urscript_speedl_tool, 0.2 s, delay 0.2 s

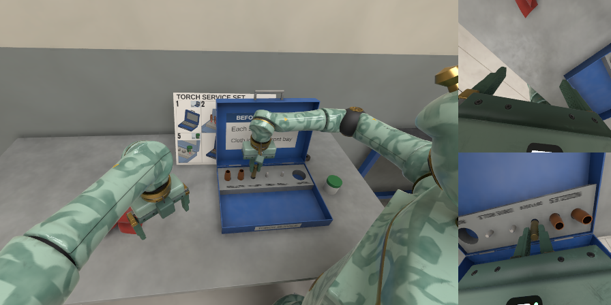R 130 598 552, 1 100 1, -99 1 -11, 17. L -136 499 276, 0 100 0, 75 0 66, 110. Base. Camera 688, 4 69 73, 100 -5 0

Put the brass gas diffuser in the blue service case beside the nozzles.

speedl(in_tool([-0.004, -0.001, 0.026, 0.00, 0.00, 0.00]), a=5) # right
rq_move(229) # right
speedl(in_tool([0.000, 0.000, 0.000, 0.00, 0.00, 0.00]), a=5) # left
rq_move(0) # left
set_base([0.000, 0.000, 0.00])
